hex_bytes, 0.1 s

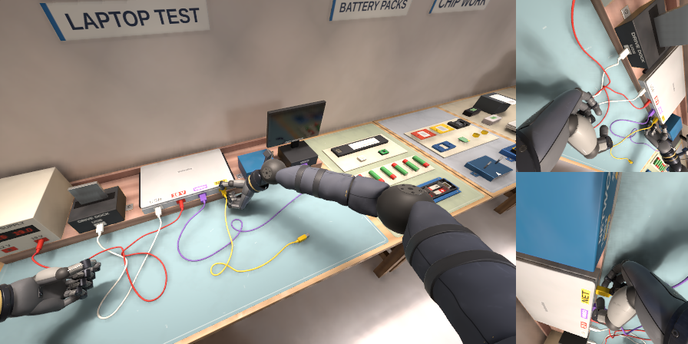R -128 536 465, -98 16 13, 16 99 1, 9, tips 17 29 106, 18 62 107, 6 44 70, -10 40 63, -22 40 57. L -354 471 198, 83 18 54, 35 -90 -24, 11, tips 18 -29 106, 17 -65 107, 6 -44 74, -10 -40 66, -21 -39 59. Base. Camera 1404, 0 69 73, 100 0 0

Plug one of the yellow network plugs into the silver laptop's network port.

8037FF7E5800800800D677FC8067F27FA8108058008008008008008008027FD80F800800800800800800E34800800800800800800800800800800800800800800800800800800
